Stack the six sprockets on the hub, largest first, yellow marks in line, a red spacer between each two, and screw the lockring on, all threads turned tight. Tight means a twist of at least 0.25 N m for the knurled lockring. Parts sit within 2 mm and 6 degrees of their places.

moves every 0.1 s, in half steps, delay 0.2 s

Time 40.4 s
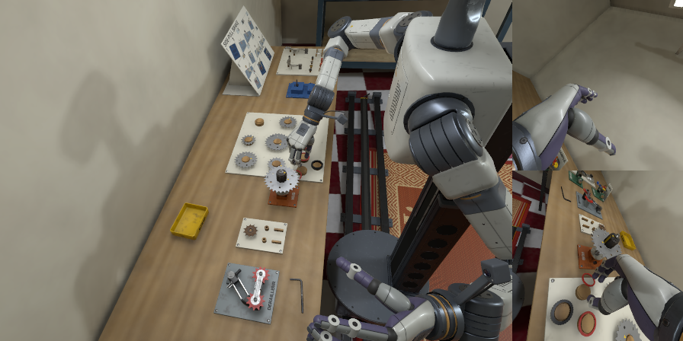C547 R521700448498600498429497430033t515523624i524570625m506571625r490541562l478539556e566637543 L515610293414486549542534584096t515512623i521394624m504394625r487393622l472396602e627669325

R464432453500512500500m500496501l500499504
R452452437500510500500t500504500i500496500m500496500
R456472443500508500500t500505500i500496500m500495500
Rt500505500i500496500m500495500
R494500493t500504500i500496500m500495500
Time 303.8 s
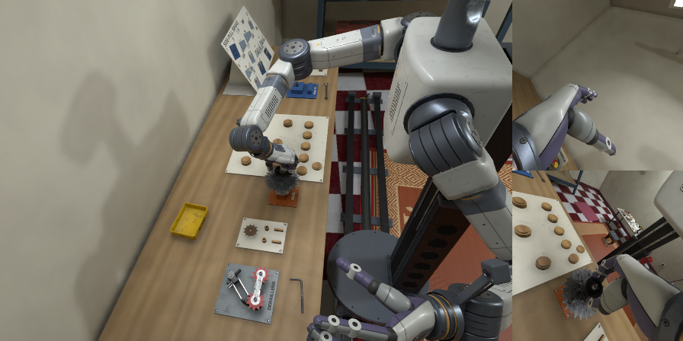C547 R501689423500600501593500536038t515519625i524573626m506571626r490541559l479541553e517624477 L515610293414486549542534584096t515512623i521394624m504394625r487393622l472396602e627669325

hold
R500502500
R500504500
R500506500498508499500
R497504501498546499500
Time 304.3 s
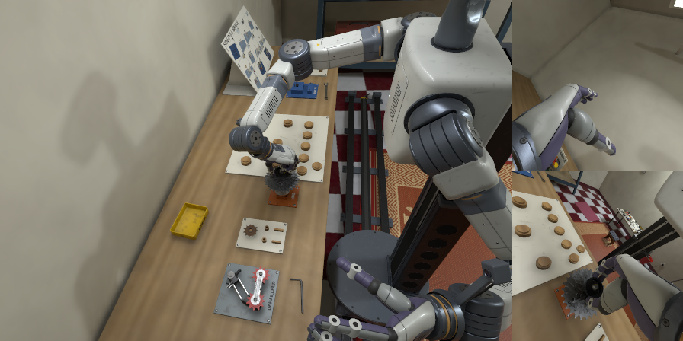C547 R501689423500600501593500536038t515519625i524573626m506572626r490541559l479541553e517625477 L515610293414486549542534584096t515512623i521394624m504394625r487393622l472396602e627669325

R497502501500588500500e511516558
R497502501500614500500
R497502501500622500500e526518597
R497502503500622500500
R497502503500622500500e540508606
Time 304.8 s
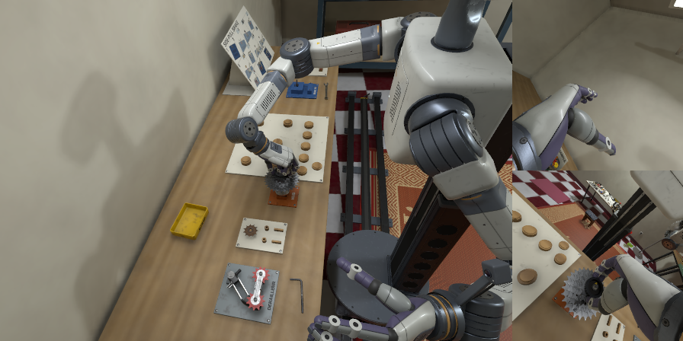C547 R501690422500600501597500477038t515519625i524573626m507572626r490541559l479541553e521629492 L515610293414486549542534584096t515512623i521394624m504394625r487393622l472396602e627669325

R497502503499622502500
R498502504499622502500t503507499r500501500
R498502504497610501500e543484581
R498502504497596501500
R498502504500586500500
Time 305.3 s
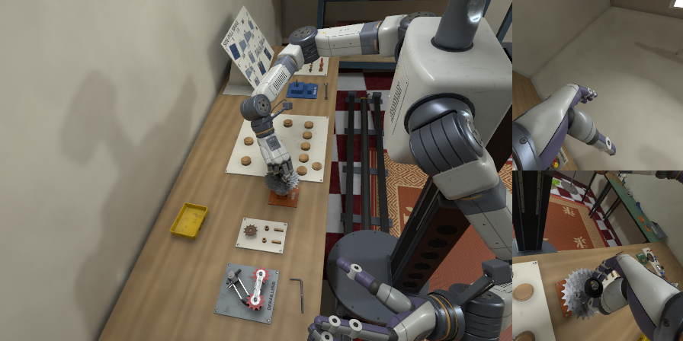C547 R501690423501600501539501408038t515519625i524573626m507572626r490541559l479541553e529629512 L516610293414486549542534584096t515512623i521394624m504394625r487393622l472396602e627669325

R501502503500582500500e519486531
R501502503500580500500
R501502503500580500500
R502502501500586500500
R502502501500594500500
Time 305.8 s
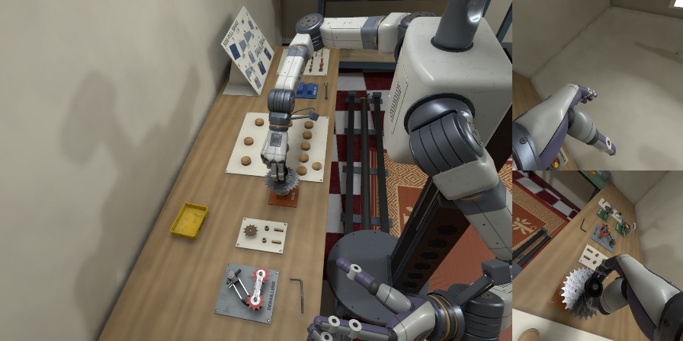C547 R501690423501600500459500409038t516519625i524573626m507572626r490542559l479541553e535626522 L515610293414486549542534584096t515512623i521394624m504394625r487393622l472396602e627669325

R502502501500602500500
R502502501500614500500
R500502500502620501500
R500502500502622501500e473568395
R500502500502592501500
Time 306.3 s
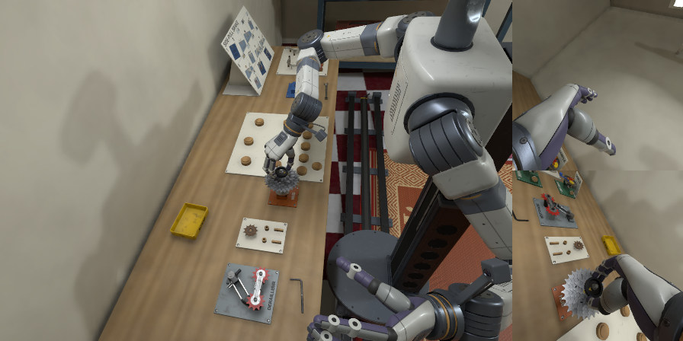C547 R501690423501600498404500472038t516519625i524573626m507572626r490542559l479541553e535643512 L515610293414486549542534584096t515512623i521394624m504394625r487393622l472396602e627669325

R503502499502548501500
hold
hold
hold
R500500500t501505500i499498500m500497499
